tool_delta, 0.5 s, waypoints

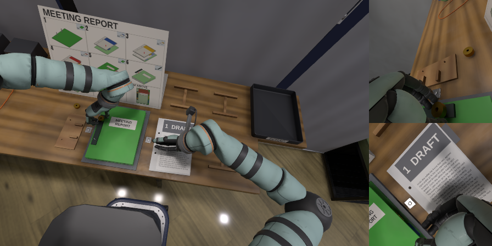R -22 569 188, -93 34 13, 33 94 -5, 15, tips 13 26 104, 18 53 105, 3 53 105. L -236 633 295, 0 100 0, 88 0 47, 25, tips 13 -21 105, 18 -59 105, 3 -59 106. Base. Camera 679, 11 90 42, 99 -12 0

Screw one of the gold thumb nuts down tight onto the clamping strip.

R500500500500500500501t500499500i501500500m500500500 L501500501501500383501t500500500i500500500m500500500
